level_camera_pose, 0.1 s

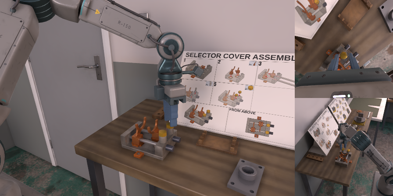R 59 278 539, 1 100 0, 30 0 -95, 32. Base. Camera 373, -2 35 94, 100 5 0
R515569385501600500530500405032 B500500500

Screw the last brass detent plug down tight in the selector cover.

R515560385501600501543500410032
